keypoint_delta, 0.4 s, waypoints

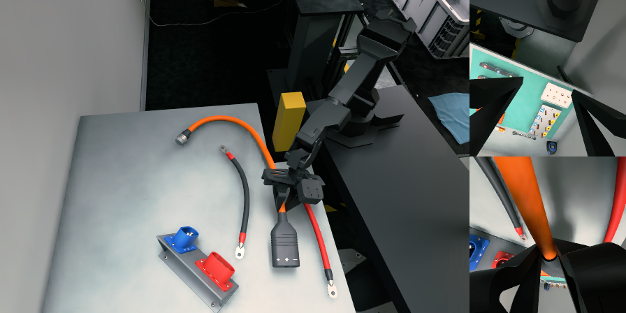R 138 740 325, -21 86 -47, 97 25 2, 16. L 430 535 -260, 0 100 -1, 28 -1 -96, 66. Camera 835, 2 84 55, 100 -2 0

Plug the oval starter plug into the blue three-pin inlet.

R523470500432471534405482529 L500500500
